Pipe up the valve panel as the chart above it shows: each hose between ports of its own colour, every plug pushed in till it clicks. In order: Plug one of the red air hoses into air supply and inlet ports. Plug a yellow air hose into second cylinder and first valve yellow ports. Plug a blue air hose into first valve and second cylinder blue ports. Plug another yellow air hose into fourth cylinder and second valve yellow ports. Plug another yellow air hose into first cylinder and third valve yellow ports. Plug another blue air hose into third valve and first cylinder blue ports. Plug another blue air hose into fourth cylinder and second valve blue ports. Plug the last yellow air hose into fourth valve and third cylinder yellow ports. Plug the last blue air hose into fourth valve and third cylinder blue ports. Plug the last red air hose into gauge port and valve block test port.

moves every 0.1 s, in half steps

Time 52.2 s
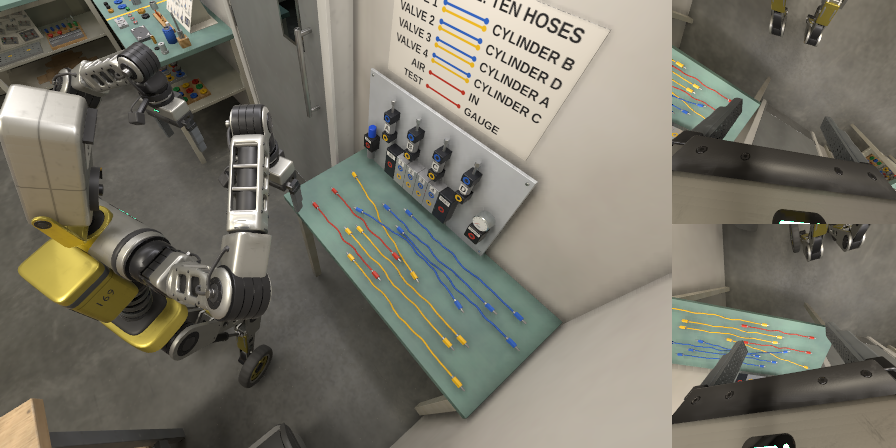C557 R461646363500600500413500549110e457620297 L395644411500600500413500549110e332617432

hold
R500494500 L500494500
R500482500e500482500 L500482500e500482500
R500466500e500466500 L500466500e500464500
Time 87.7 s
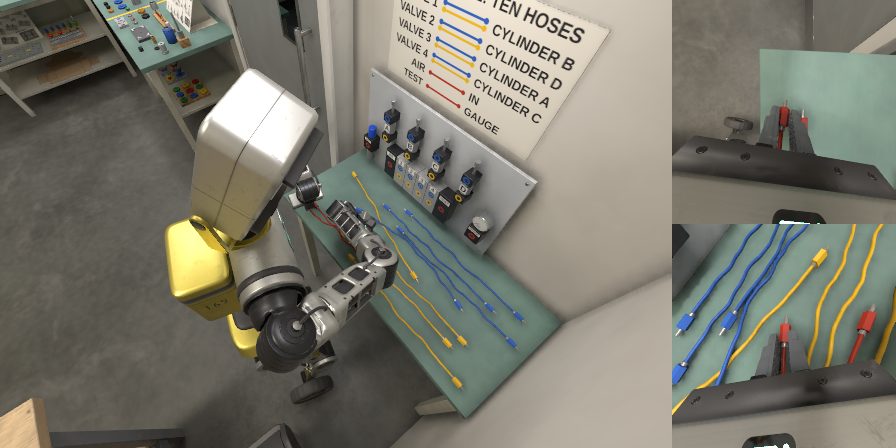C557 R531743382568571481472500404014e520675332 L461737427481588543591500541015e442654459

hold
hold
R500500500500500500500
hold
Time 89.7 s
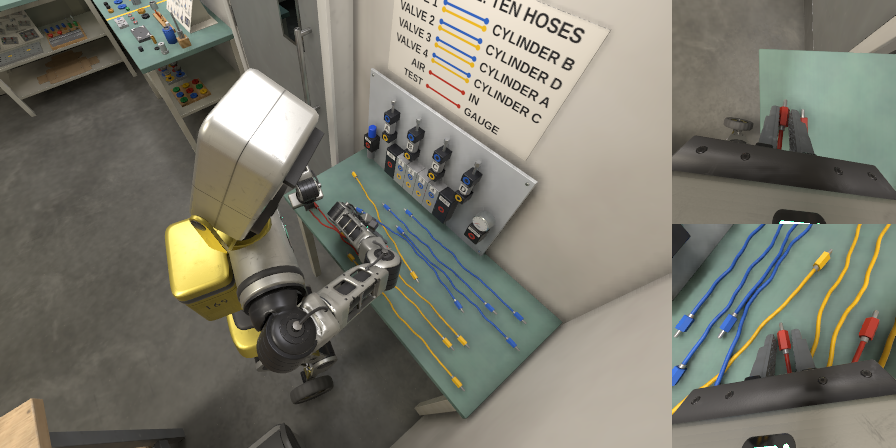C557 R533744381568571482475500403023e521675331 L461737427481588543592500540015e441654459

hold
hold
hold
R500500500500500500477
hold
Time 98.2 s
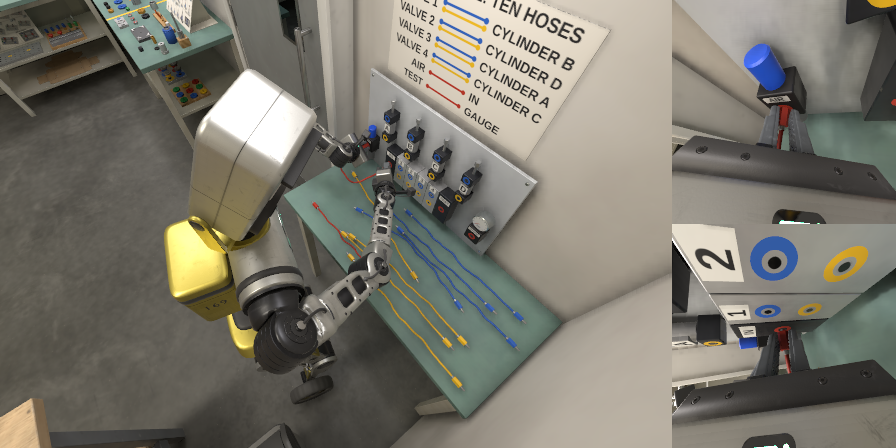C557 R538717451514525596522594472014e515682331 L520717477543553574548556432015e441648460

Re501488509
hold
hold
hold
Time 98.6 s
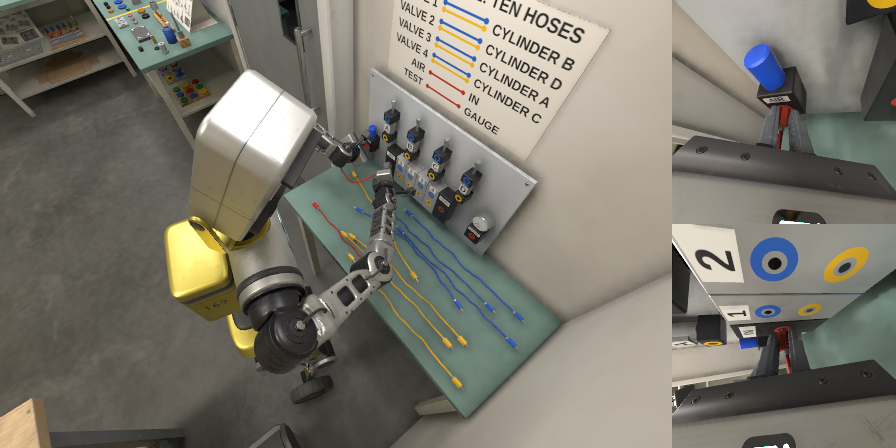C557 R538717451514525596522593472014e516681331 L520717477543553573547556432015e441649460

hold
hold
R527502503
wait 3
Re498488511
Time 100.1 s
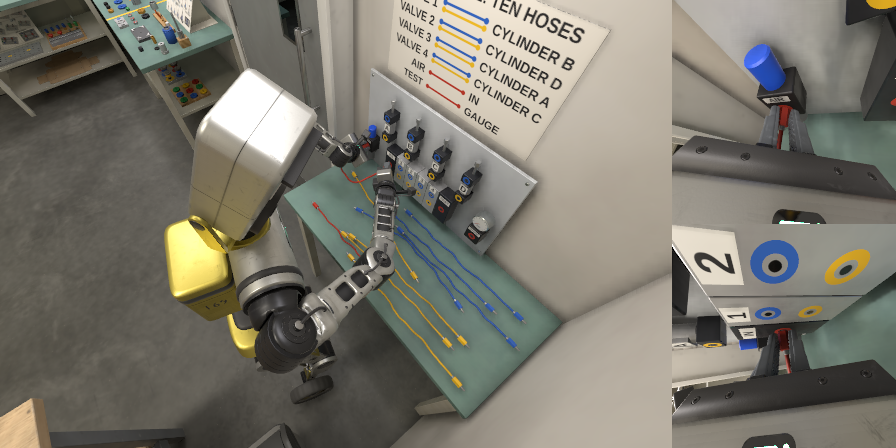C557 R539717451515525596522593472014e517678333 L520717477543553573547556432015e441648460

Re507478510
Re503480508
R520500498500508497500e499492506
R520500498502514496500e493508500
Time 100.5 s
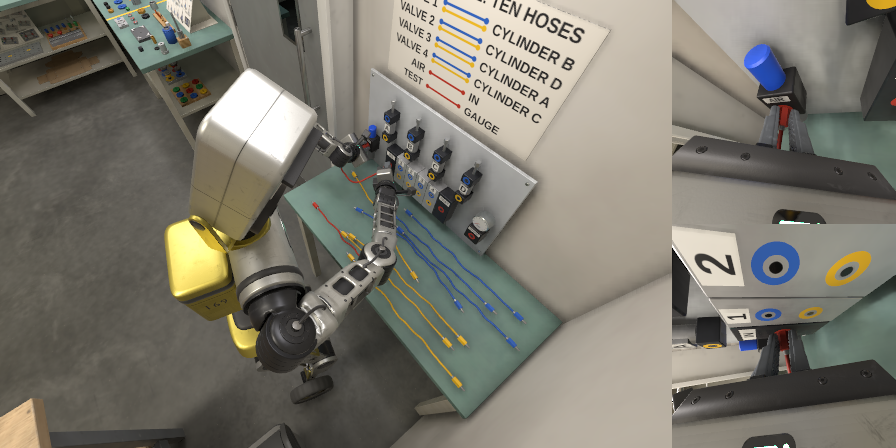C557 R539717452516525595522593472014e518675334 L520717477543553573547556432015e441648460

R519500499504516495500
R519502499504518495500
R520502498502514496500
hold
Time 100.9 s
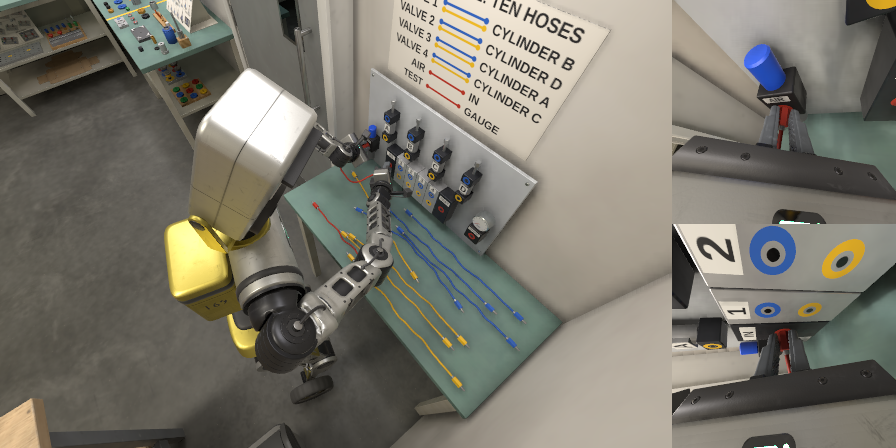C557 R539717452524523594522593472014e516676334 L520717477543553573547556432015e441648460

hold
R517502496
R514502495
hold
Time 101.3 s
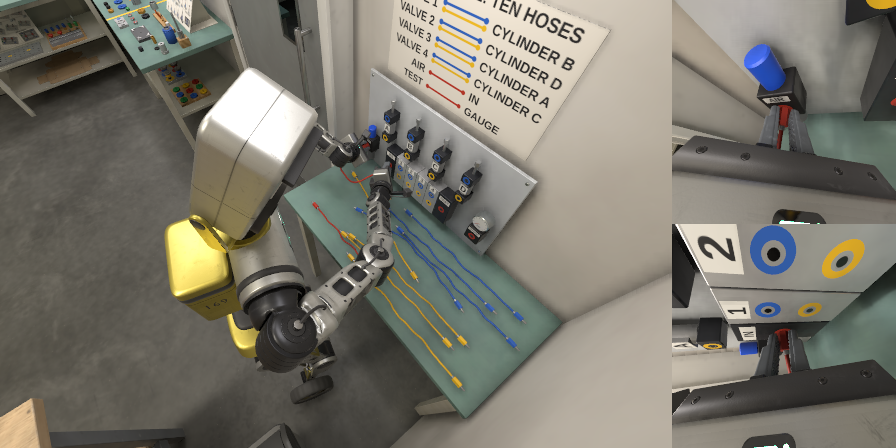C557 R539717452525523594522593472014e517676334 L520717477543553573548556432015e441648460

hold
R502500499500500500500 L502500499500500500500
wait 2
R502500499 L502500499
R500500500 L500500500500500500500
hold
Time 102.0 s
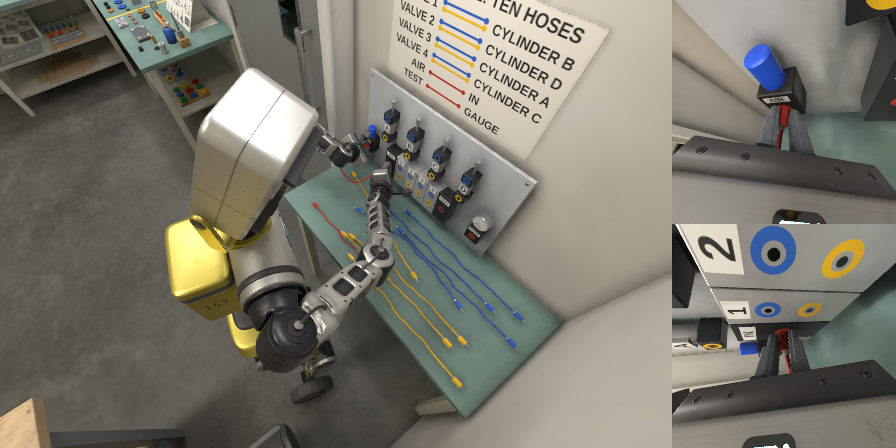C557 R539717452525523594522593472014e517676334 L520717477542553574548556432015e441648460

hold
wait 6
R500500500500500500510 L500500500500500500510
hold
hold
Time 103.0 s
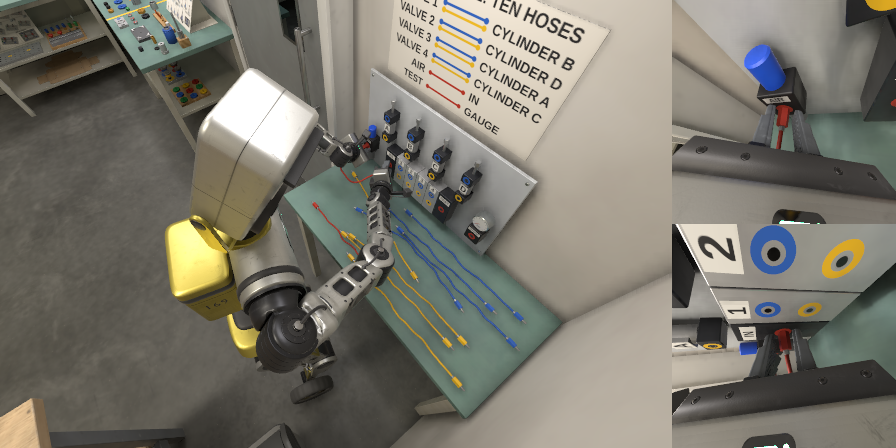C557 R539717452525523594522593472024e516676334 L520717477542553574548556432025e441648460

hold
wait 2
R497496468498490504500e550486464 L488488479502500499500
R491494435495478511500e588474430 L477478460500498497500
R493496419489474515500e590456423 L475478451499494496500
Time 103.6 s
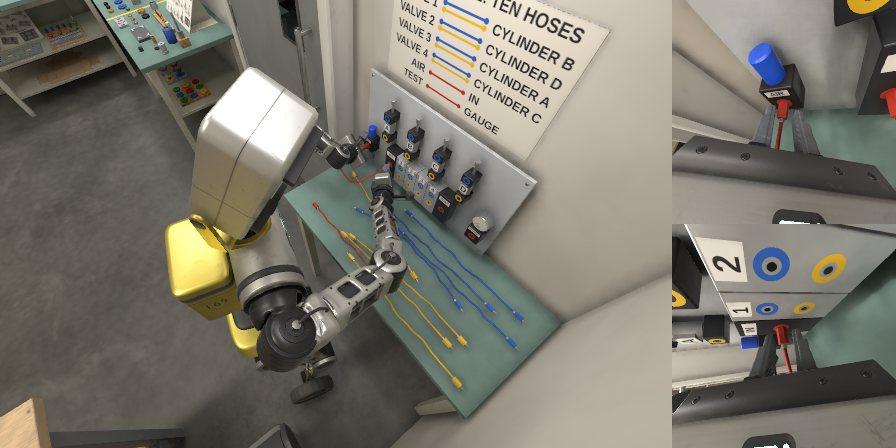C557 R538717445517525595521594472024e526673327 L517714473542552574549556433025e439648460

R489498419483474517500e576444434 L478484452499490496500
R495502420476480517500 L483492453497486495500
R502504417471486518500 L489494454497484495500
R508506418468490518500 L493498453495482493500
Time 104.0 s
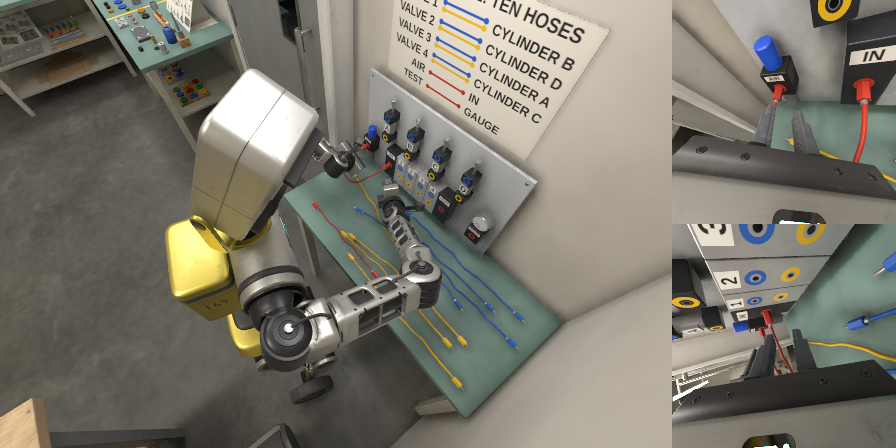C557 R537717427499542591514590459024e540659314 L514712462537552577557552437025e443649460

R513506422466494514500 L495500452495480493500
R517504421465500513500 L498500452495478493500
R520504417465504510506 L498500450494478492506
R522506413463506504500 L500500448494478492500
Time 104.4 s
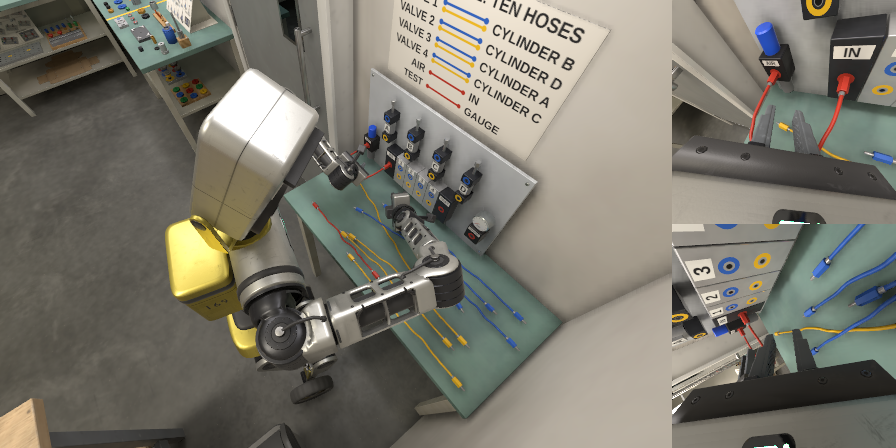C557 R541718410493562578506578438031e544640310 L513712451528553580570546445031e454653457

R525508411461508501500 L502502447494476492500
R528510411463510497500 L502502447494476492500e556520472
R528510411467512494500e478426511 L502504447494478495500e562498473
R520508434477512495500e483452504 L502502462495484496500e553484477
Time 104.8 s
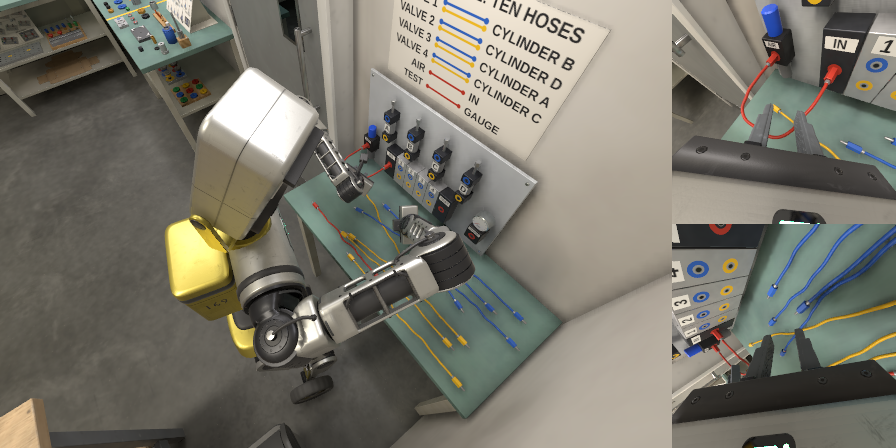C557 R546720390500581559502559419030e541621311 L513712439517556581581539456031e467656451

R512506465488508497500e494480499 L500500480498490497500e532484487
R509504479492506496500e499492496 L500502490499494498500e520488490
R507502483495504496500e501494492 L500502490499496498500e517488493
R506502484495504496500e501496492 L500500490499496498500e516490491
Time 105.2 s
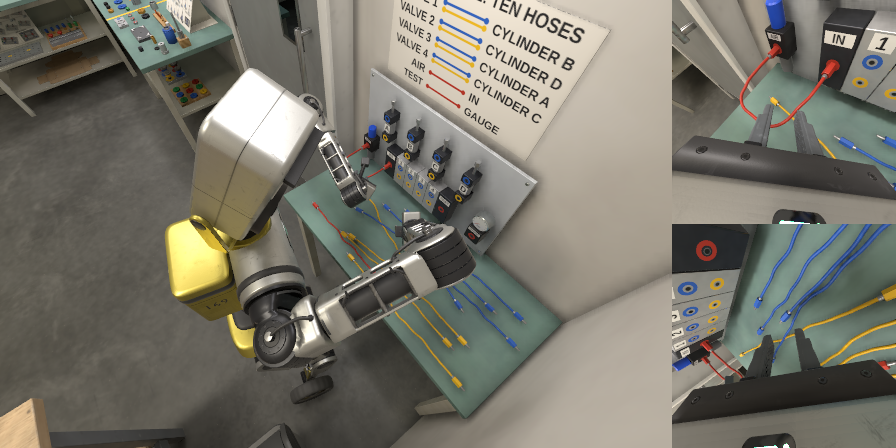C557 R548721384505584554500554416030e540618310 L513713436513557581584537460031e472653449

R506502481495506496500e505498489 L500500490499494498500e517490493
R504502482496506498500e505500487 L499500491e515492490
R506504484496504498500e507504485 L499500488499496498500e514494492
R506504484495504496500e508506484 L500502490499494498500e514496492
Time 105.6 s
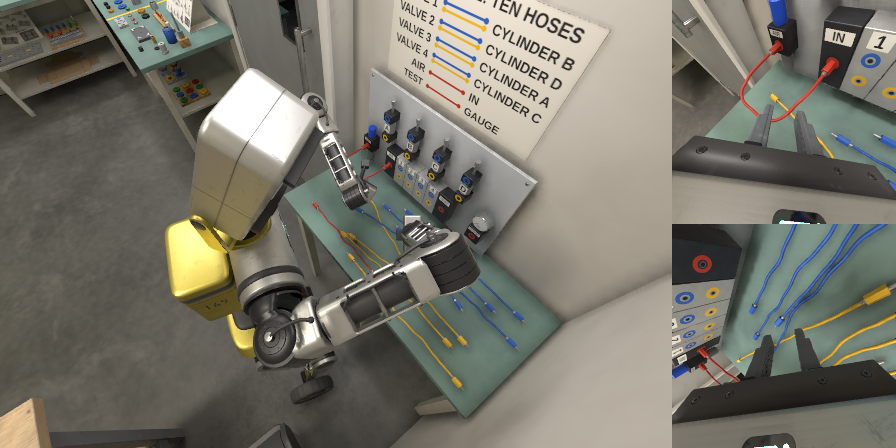C557 R550721380509586550498551414030e541618307 L513712434511557581586536463031e476652447

R505502479493504497500e509506479 L500502490499494498500e515494490
R511506457490510493500e521522453 L500502476498488497500e529488482
R522514430484520484500e530542425 L497504458495480493500e544486466
R528516416485526479500e528550419 L497504451497476492500e548490461
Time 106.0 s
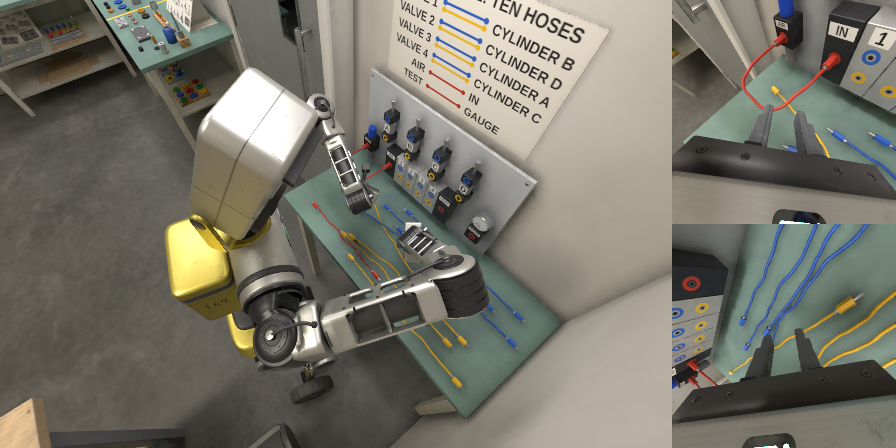C557 R552723371519589542493544410030e546623297 L513713428505558581590533471031e482649442

R530516415487526478500e518550426 L493506453497476492500e541492458
R527516417487526478500e512552435 L491510457494474492500e535496463
R525516418488526479500e507552441 L490512458496474491500e530500466
R523516419488528479500e503552446 L488512459497476492500e527502466
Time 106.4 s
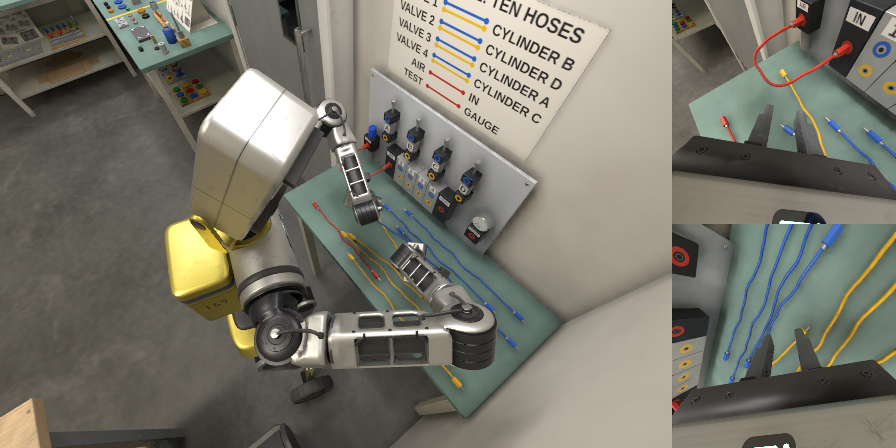C557 R559726352540587527481537409030e549634281 L511715418493561579596526488031e490649434

R522516418485528479500e500554451 L488512462498476494500e522508469
R522514418483526480500e496552456 L488514462500474493500e519512472
R522512418483526483500e494540465 L487516460500476493500e520510469
R522510418481528484500 L487516460500476493500e522504465
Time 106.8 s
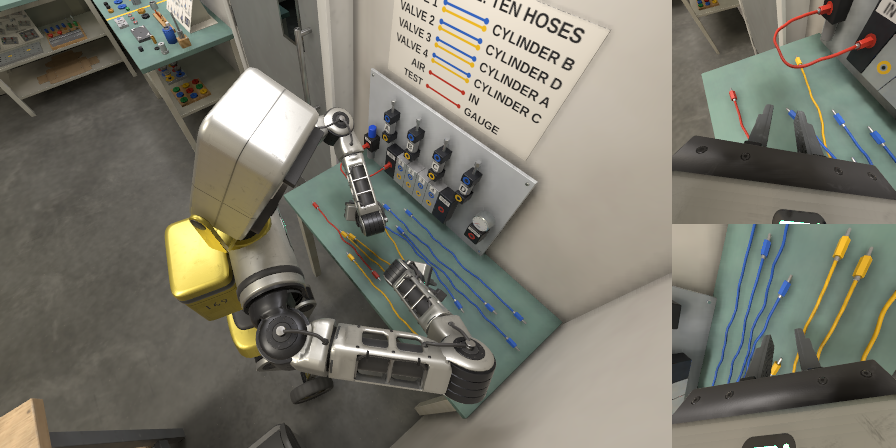C557 R564729334557582507468530410030e548645271 L509718409482562577598520507031e495650427

R520510417481528484500e494522482 L487516460501476492500e523498464
R520508417481528487500e493530473 L488516459501476492500e521500460
R518506416480528490500 L487516455501476492500e520506459
R518506416479528491500 L490518451503476493500e521506453
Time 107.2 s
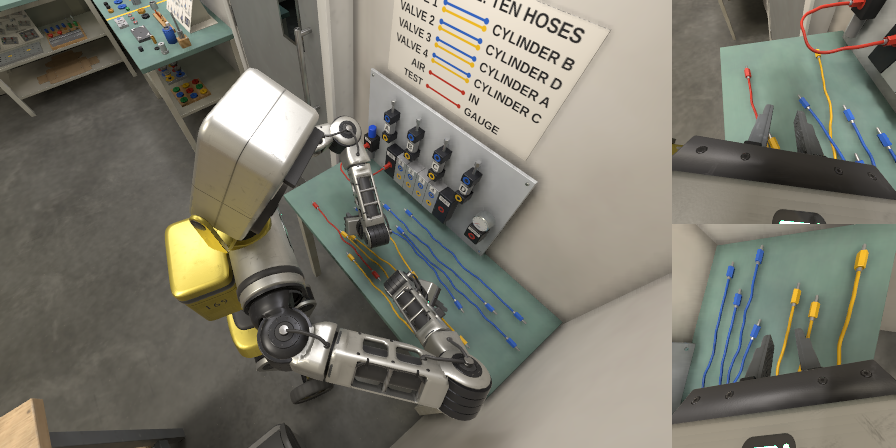C557 R568731315564575483451522415030e547650266 L506722400472562573596514525031e500651418

R517504414479528491500 L490520448504476492500e522502448
R519502413478528493500 L493518446504476492500e521500443
R517500414479528495500 L495518442505476494500e519496440
R518500416479530495500 L498520442505478494500e514508441
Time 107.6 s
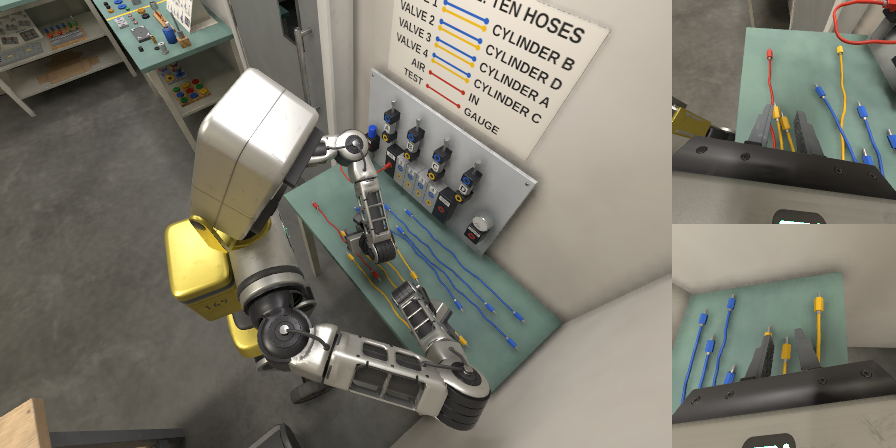C557 R572732296561567458435512425030e546651263 L504726388462561569590507543031e505651405

R517500414480530497500 L499520444505480494500e509520447
R511504426483526500500 L498522450504482495500
R507508441488520504500 L499524457502484496500
R506510457492514506500 L501522467502488496500
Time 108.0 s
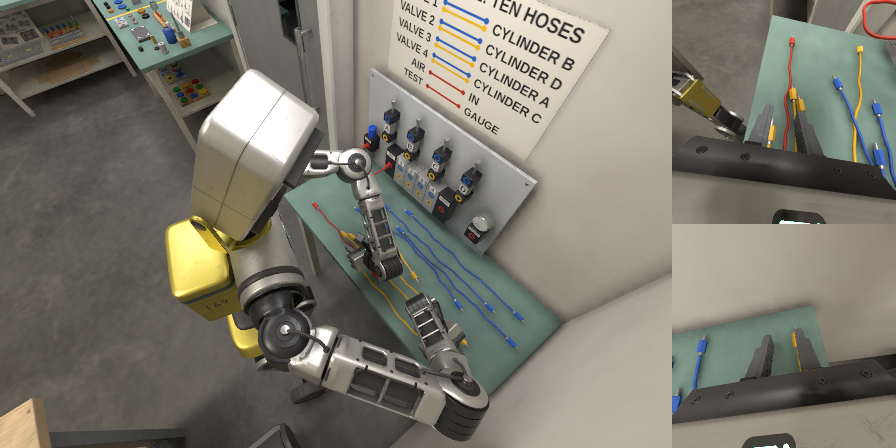C557 R575733280551560438422503438030e544652259 L504731377455560566583502555031e506657395

R505512469496510505500 L501520477502492496500
R503514480 L501518487e495524489
R501512492498502501500 L501516494
hold
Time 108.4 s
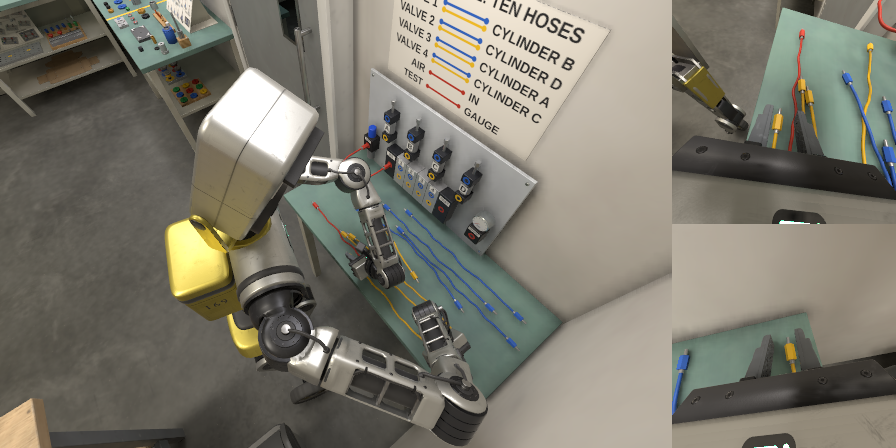C557 R576735275546560435418500442030e544653259 L504735373453560565581500559031e505661392

L500504500500500500500
R500502500
hold
R500500500
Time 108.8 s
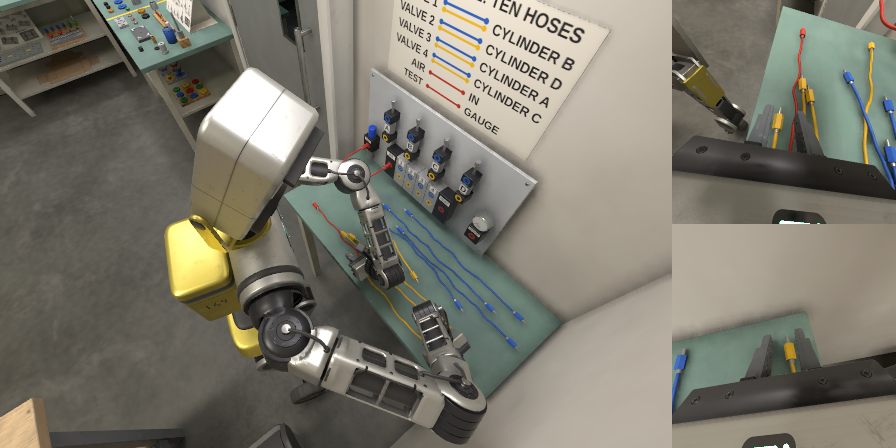C557 R576736275546560435418500442030e544653259 L504735373453560565581500559031e505662392

hold
L500500500500500500491
R497508502502512499500 L497510500
R493520505503526500500 L493522500499498498500
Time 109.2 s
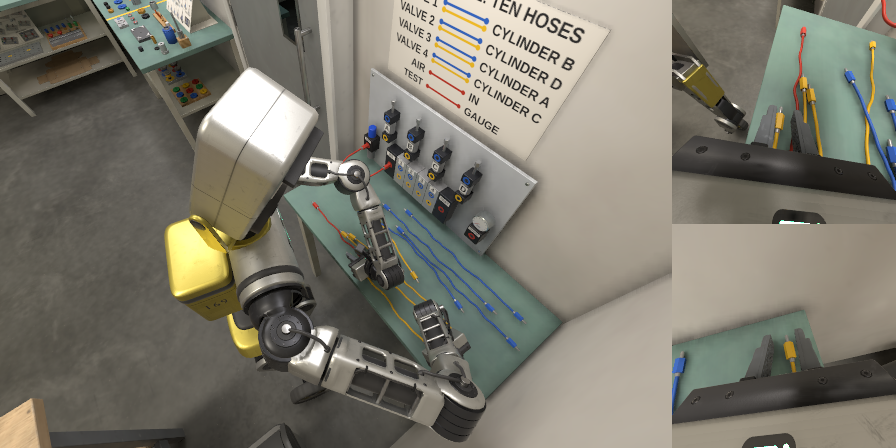C557 R575737275542560432415500447030e544654260 L504737373453560564581500559022e504662392

R492528506501526502500 L493528500
R493528505501518502500 L496530501
R497524502503510500500 L497526500499500498500
R498518501 L499518498
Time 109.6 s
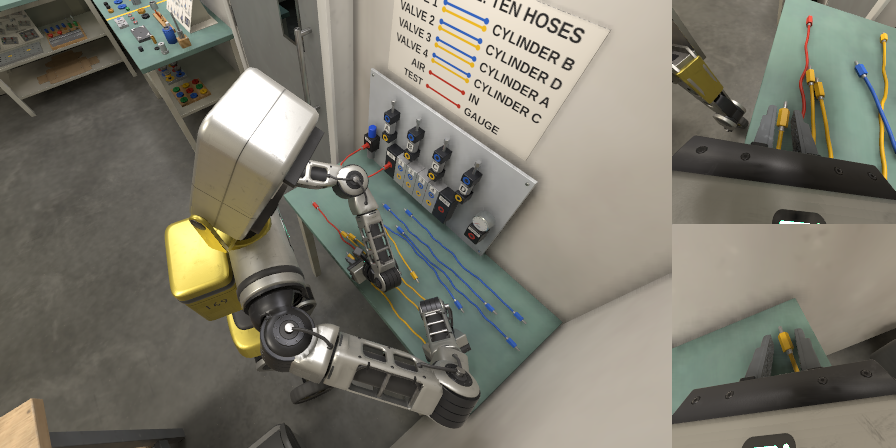C557 R574743276533562428409500458030e544659264 L503743373453561564580500559022e503666391

R500510500 L500510500
hold
hold
R500500500500500500469 L500500500500500500478
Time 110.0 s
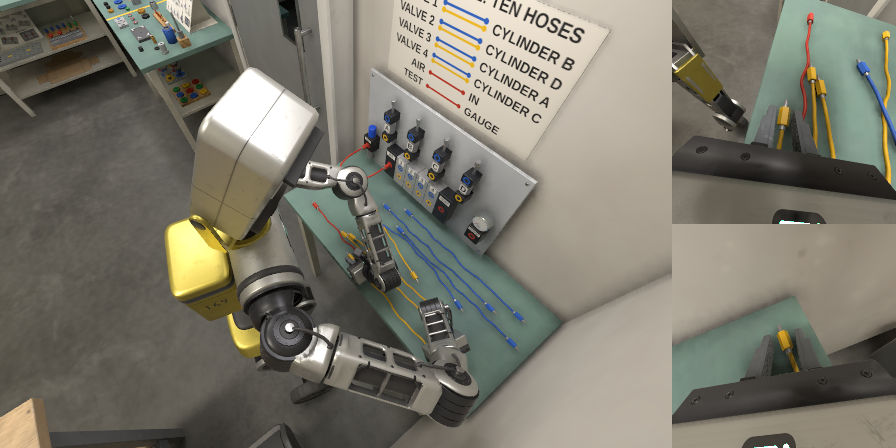C557 R574743276533562429409500458030e544660264 L503743373453561564580500559022e503667391

hold
hold
hold
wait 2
R496474508500494497500 L500472507500504500500
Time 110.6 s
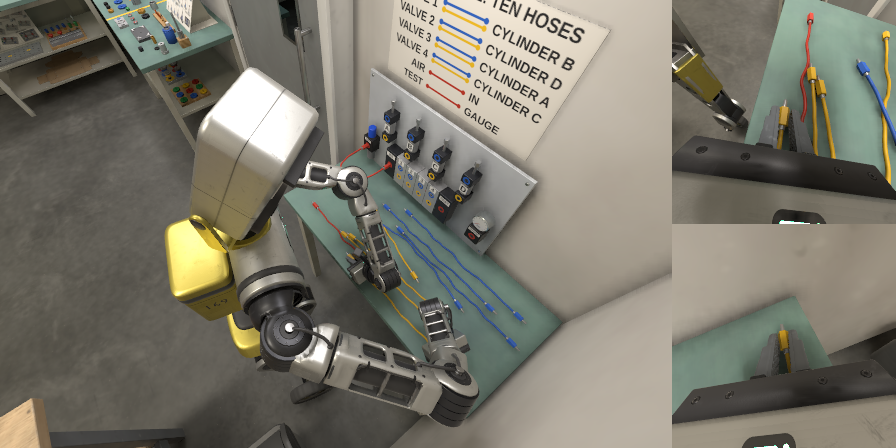C557 R574743276533562428409500458014e544660265 L503743373453561564580500559015e503667391

R490448520504490495500 L500444517500508500500
R483440532506484491500 L499436533500512500500e512444541
R479444542506480488500 L498440546500516503500e509444543
R474450553508474487500e505476504 L498444556501520502500
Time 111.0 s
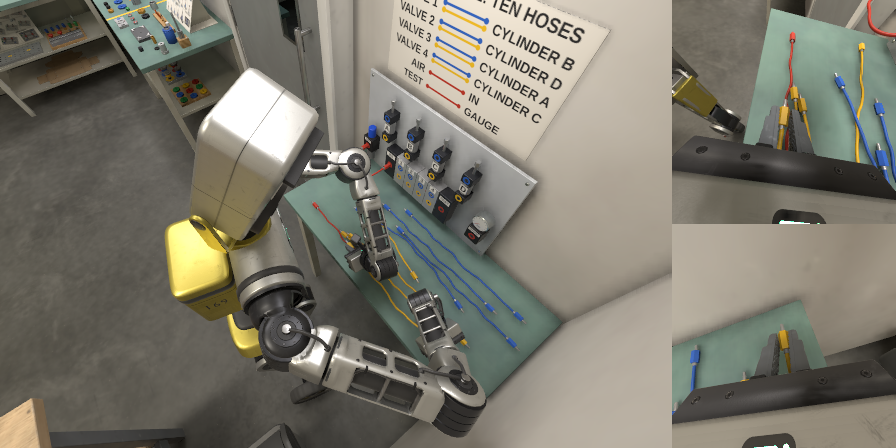C557 R571731283545562436415508448014e545653261 L502731380459562567586500551015e505656399

R473454561510470486500e508476514 L499448560501522502500
R469458566511470485500 L501450560501524502500
R465462572514470485500e505496511 L503454556501524502500e494438533
R464468577515468487500e508498531 L506458553501524502500e495430521
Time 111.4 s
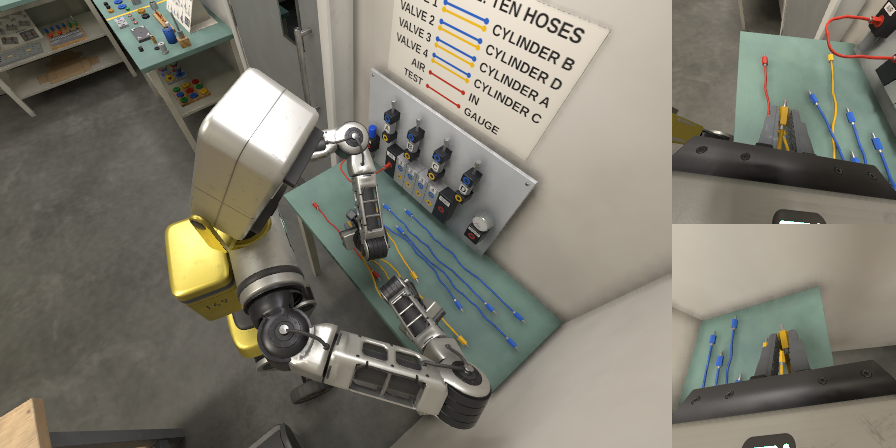C557 R564722298565561455431522431014e546650264 L503720393472561574594501535015e504643409

R460474582515468487500e512498548 L509460547500524500500e490438524
R457478587516470488500 L511464543500522500500e487452527
R452482591517470490500 L512466538500522500500
R449488593516470491500 L516470533502524499500
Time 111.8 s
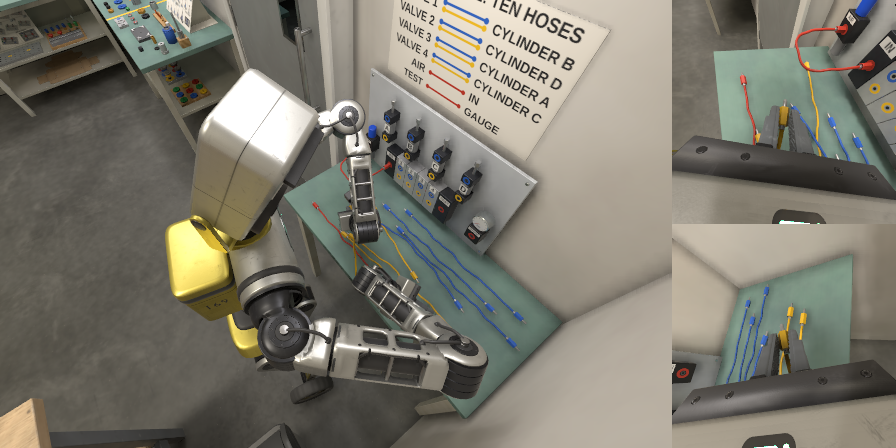C557 R554717317579558480452537421014e548651276 L505711403486561578598501518015e502632414

R445492596517470493500 L519474530502524499500
R444496597518470494500 L521478527500522500500
R442500598518470494500e490522579 L521480522500520500500
R441504596518470494500e484522580 L521482519500522500500
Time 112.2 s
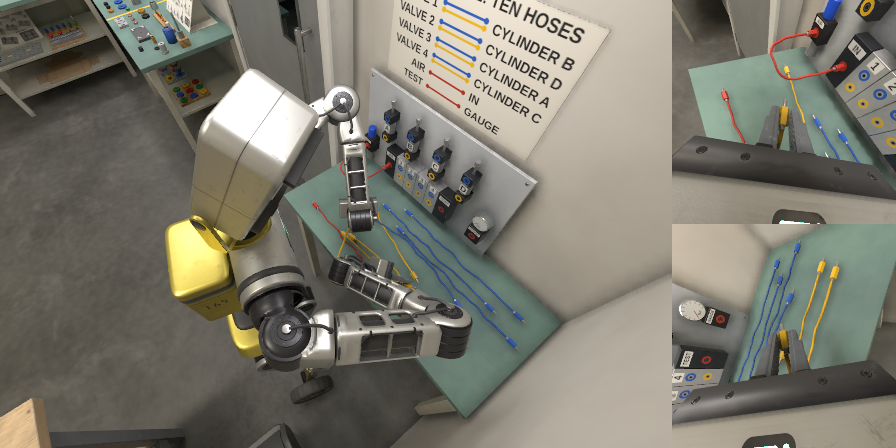C557 R541716338583555506473550418014e547657293 L509706409499561579600500500015e499625418

R438506596518472497500e480520578 L523484518500522500500
R438508596517472500500 L524486517500522500500
R438510599519470499500 L524486517500522500500e485488520
R438512596520470500500 L524486517500522500500e483490524
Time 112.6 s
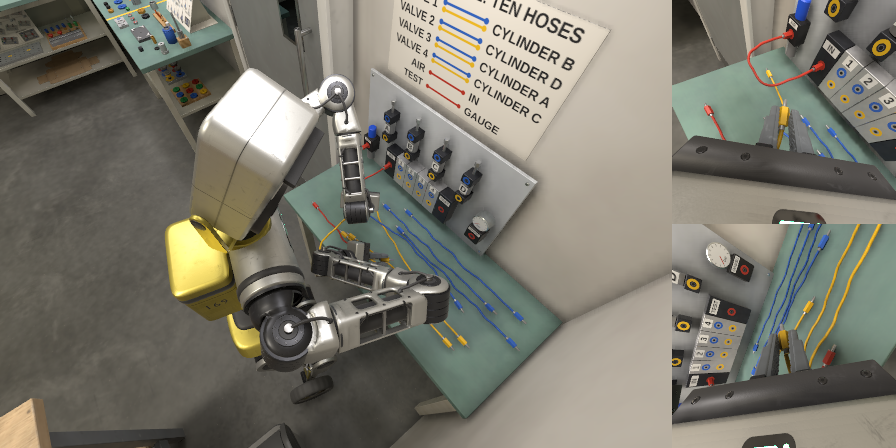C557 R528717360580551531492561421014e541662310 L515703413513561578599501483015e496621422

R438510596518470502500 L524486517500522500500
R441510596520470503500 L526486519500522500500
R443510595520468503500 L526486519500524500500
R445510596521468505500 L526486519500526500500
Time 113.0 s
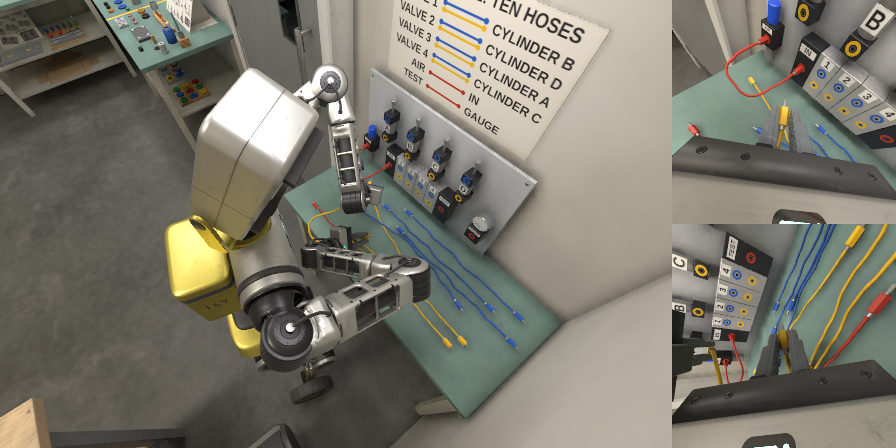C557 R514720381570545555508572431014e535665321 L520700417526561575594501466015e491617426

R451510594522470507500e480536507 L527484520499526498500e470486531
R464508590522470507500e487542489 L527484520499526498500e463498544
R478506587522470507500e492532486 L528484519500526500500e459506549
R503504584523472508500e503520480 L528482519500526500500e457508550
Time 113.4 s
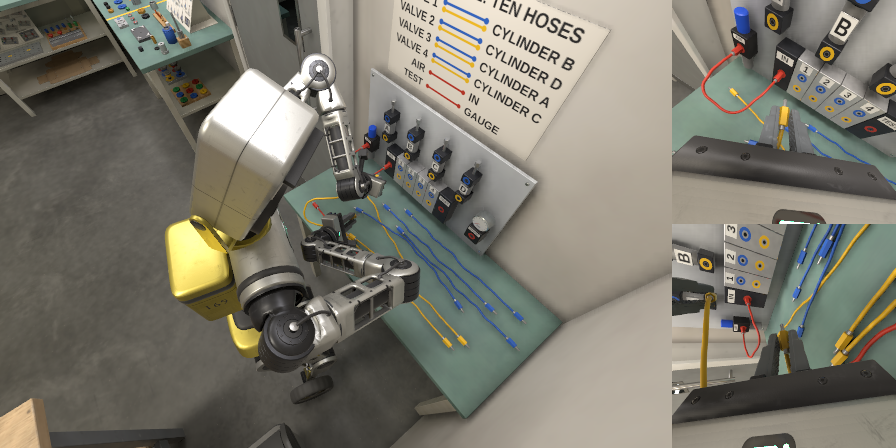C557 R505721401553537576518583447014e531672322 L526696421541561567585500448014e484615435

R527502576523474508500 L527482520500526500500e453508548
R553502570520476508500 L526484519500526500500e453510544
R574500565517478510500 L526484516500526500500e451514542
R586500562513484508500 L526484516499524498500e452516539
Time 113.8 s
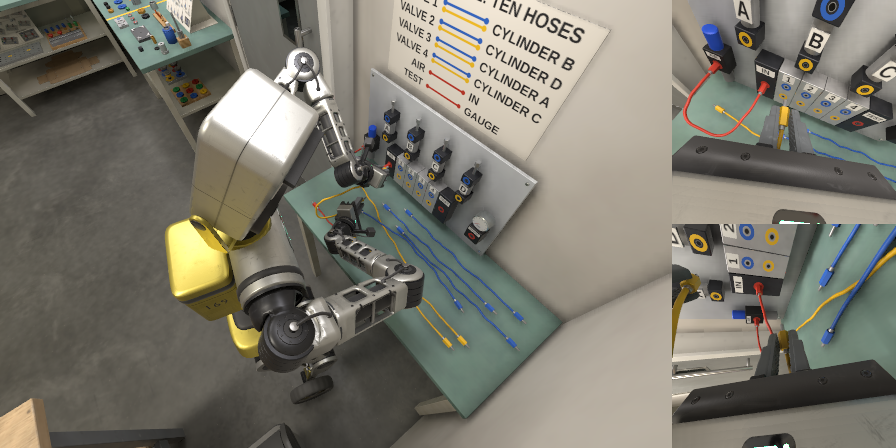C557 R515722418536527589520591464014e533671318 L532693425553562558573501432014e473618445

R589500559509490506500 L526486516499524498500e452518537
R584500556505494504500 L528490519500522500500e458522530
R578500550 L530496521502518499500e466528524
R563500541 L528500519500512500500e477530519
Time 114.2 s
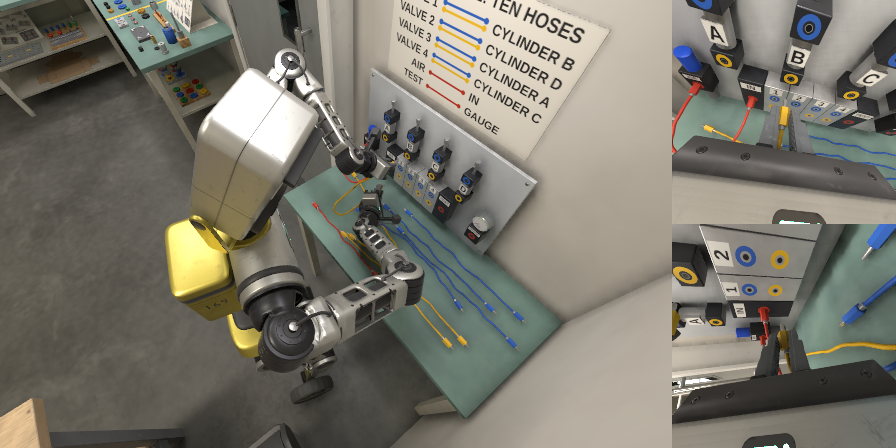C557 R532722431530524593520593470014e532671321 L538691429562561549561501421014e464622452

R551500530 L526504516499508498500e487528512
R533500518 L518506512e495518506
R519500509 L511504509e498512504
R510498503 L508502504500500500500
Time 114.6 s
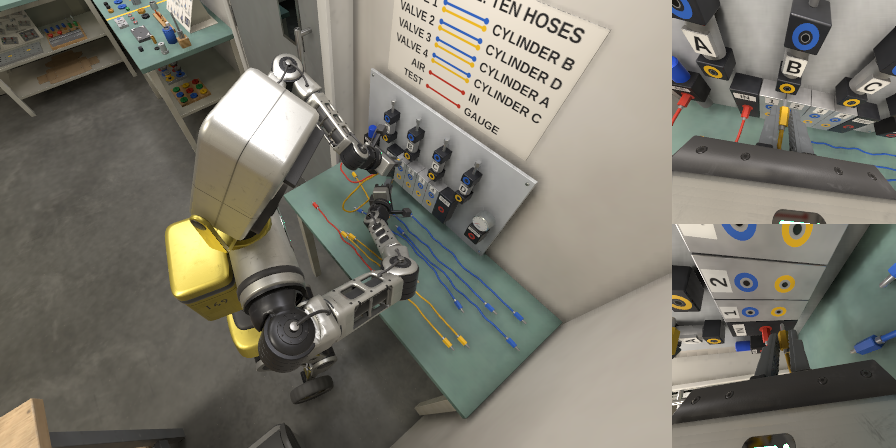C557 R540722436530524592519593470014e530671324 L543691432564561546558500419014e462627454

hold
hold
hold
hold
R509498506 L506500505
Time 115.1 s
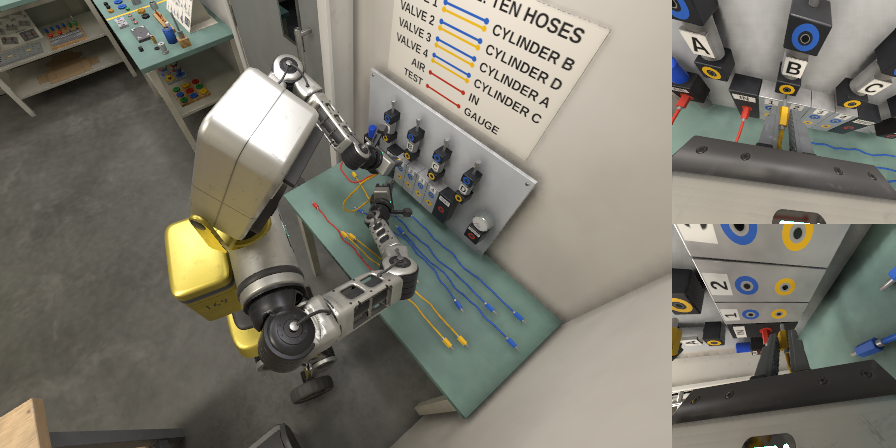C557 R540722436530524592519593470014e530671324 L543692432564561546558500419014e462627454

R518498512 L514500512
R518500514 L518500514
R515500511 L515500511
R513500511 L514500510
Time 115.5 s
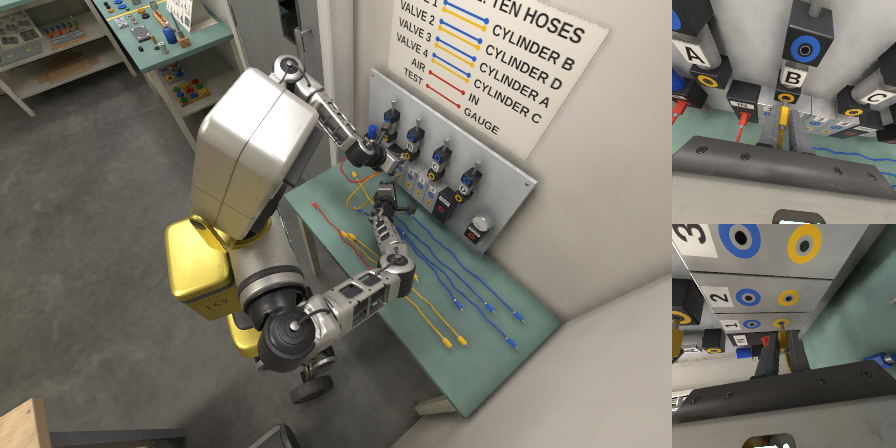C557 R544722438530524592519593470014e528672325 L546692435564561546558500419014e463627453

R513500508 L513500508
R511500505 L507500507
hold
hold
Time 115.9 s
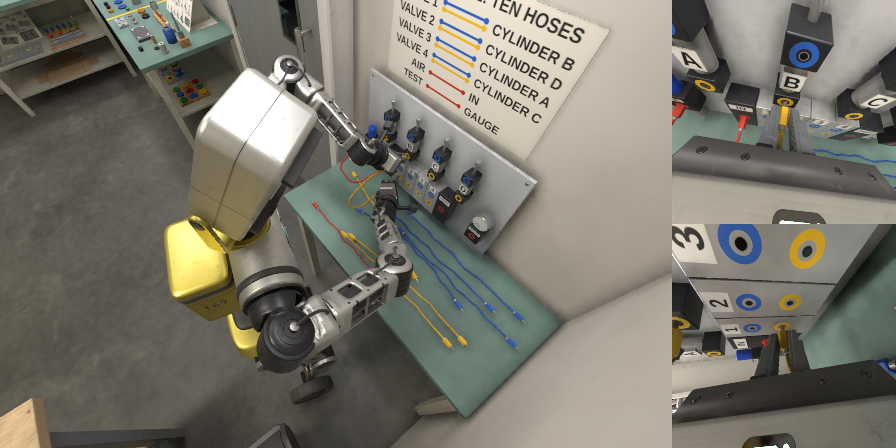C557 R545722439529524593519593470014e527672326 L547692436564562546558500419014e463627453

R519500509 L513500511
R531500512 L520498518
R533500511 L521498519
R538498512 L522498521
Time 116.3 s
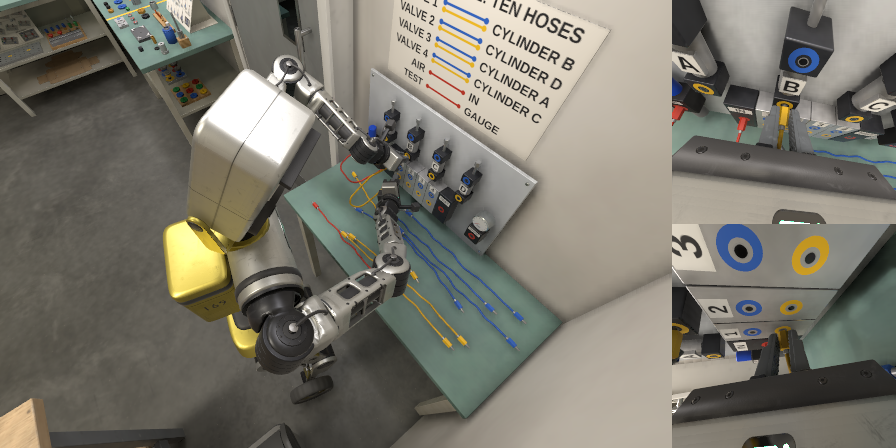C557 R546722440527525593520593470014e526673327 L549691437563563545558500418014e463627453

hold
R528498505
R517498503 L507500507
R506500501 L501500502
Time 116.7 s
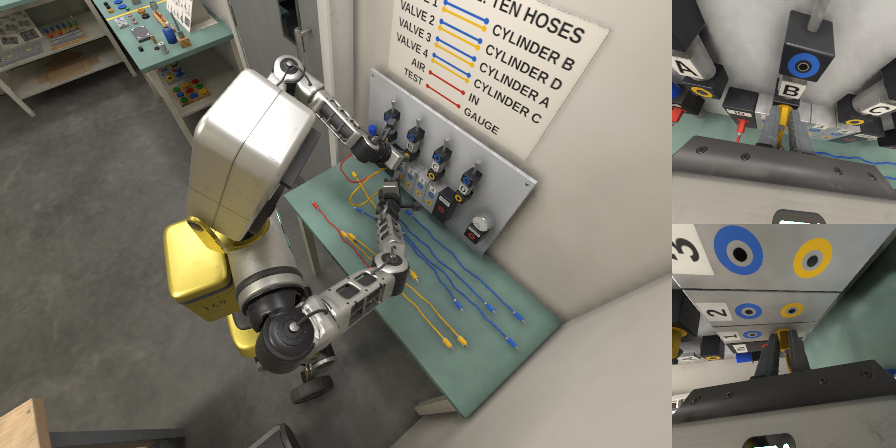C557 R547722441528524593519593470014e526673327 L549691437564562545558500418015e463627453

R504500499 L501500502
L501500502
hold
hold
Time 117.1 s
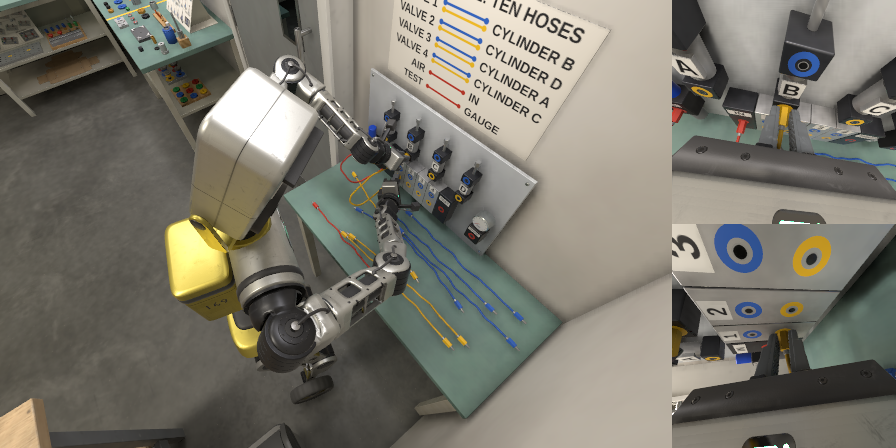C557 R547722441529524593519593470014e526673327 L549692437564562546558500419015e463627453

R504500499500502500510 L501500502500500500510
hold
hold
hold
hold
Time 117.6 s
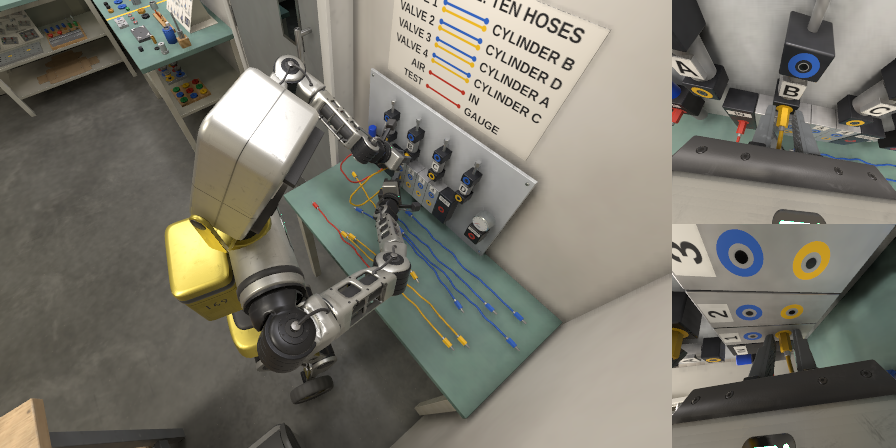C557 R547722441530524592519593469024e526673327 L550691437564562546558500419025e463627453

hold
R489504461 L472486478500496500500
R479510419e557488432 L446470455500492500500e495480496
R488518400e553492423 L440466447502486499500e507476490
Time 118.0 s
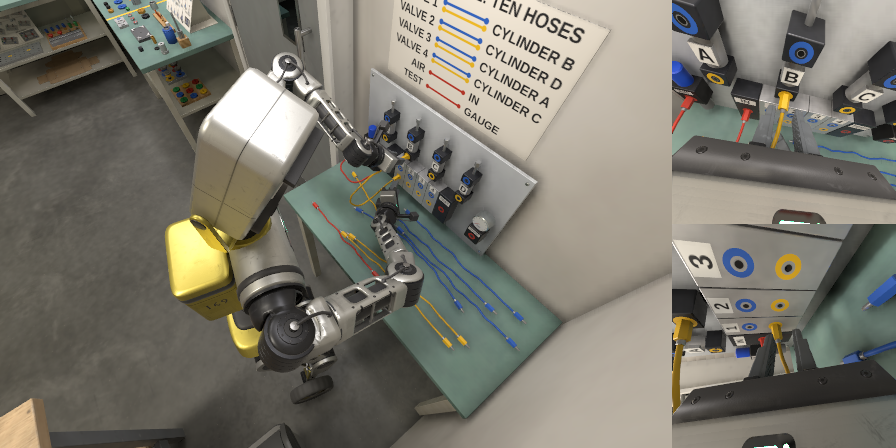C557 R544723429530524592519593469024e532672320 L542687431562561549561500421025e462625453

R495526403e539504423 L443476447500478500500
R495528407e530508425 L450486450500472500500
R487526409499502498500e523506429 L454494449500468500500
R474516408495504496500e521496436 L458502449501468502500
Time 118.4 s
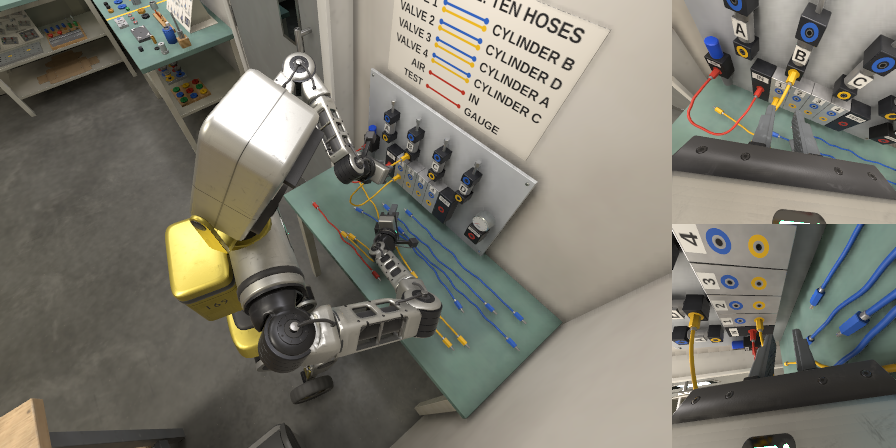C557 R542729409531525592520593468024e539673304 L531685420551561560577500436025e472622447

R463504411489508495500e520484446 L462510451501468502506
R462494412483514493500e519476457 L467518454500468500500e569500441
R465490410477518492500e517472468 L469526456500468500500e564490432
R474488408474520491500e513476471 L467532457500468500500e561490427
